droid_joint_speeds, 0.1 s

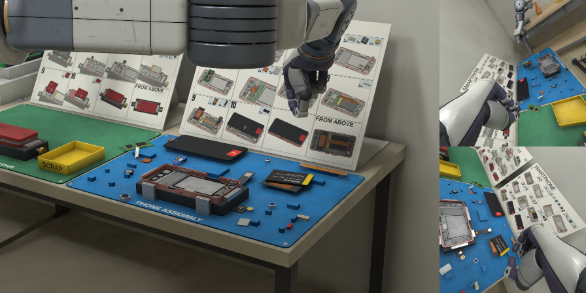R joints 32 91 -40 87 113 -51 -39, 490 -547 165, 0 0 -100, 90 44 0, 3, tips 18 34 106, 18 61 107, 6 43 74, -10 40 65, -21 39 59. L joints 75 5 -48 44 -88 81 123, 664 -38 227, -5 -20 -98, -3 98 -20, 0, tips 14 -39 123, 21 -48 125, 4 -49 124, -12 -51 122, -28 -53 110. Torso joints 725. Base. Camera -652 -806 561, 88 31 -36, 32 -95 -1

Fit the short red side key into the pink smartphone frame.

[-0.08, -0.16, -0.06, -0.39, 0.55, -0.52, -1.39, 1.00, 0.005, 0.022, -0.011, 0.010, -0.023, -0.011, 0.000, 0.000, -0.011, 0.000, 0.000, -0.013, 0.006, 0.000, -0.012, 0.00, -0.01, 0.00, -0.03, 0.00, 0.00, -0.01, 1.00, 0.000, 0.000, 0.000, 0.000, 0.000, 0.000, 0.000, 0.000, 0.000, 0.000, 0.000, 0.000, 0.000, 0.000, 0.000, 0.000, 0.000, 0.000, 0.00]
